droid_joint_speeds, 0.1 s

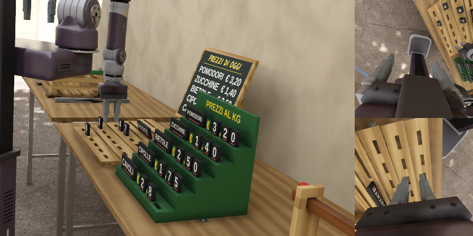R joints -3 27 54 102 9 -3 -51, 318 -177 135, 0 -1 -100, -70 71 0, 28. L joints -9 -4 5 127 0 52 9, 318 147 454, 0 0 -100, 0 -100 0, 94. Torso joints 876. Base. Camera -1201 -1001 545, 91 34 -22, 37 -92 9

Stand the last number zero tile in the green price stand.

[-0.60, 0.11, -0.03, -0.62, 0.20, 0.50, 0.41, 0.71, 0.00, -0.01, -0.04, -0.02, 0.00, 0.07, 0.00, 0.00, -0.017, 0.000, 0.000, 0.00]
